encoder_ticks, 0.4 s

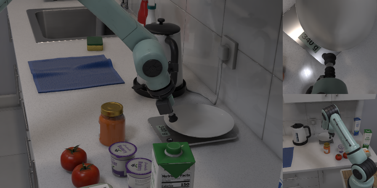R joints 57 47 -23 93 36 22 106, 387 -695 76, 8 -39 -92, -47 -83 31, 40. Camera -643 -276 677, 86 -27 -43, -29 -96 3
2701,2585,1789,3106,2458,2303,3256,40

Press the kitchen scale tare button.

2767,2512,1887,3229,2528,2136,3132,40
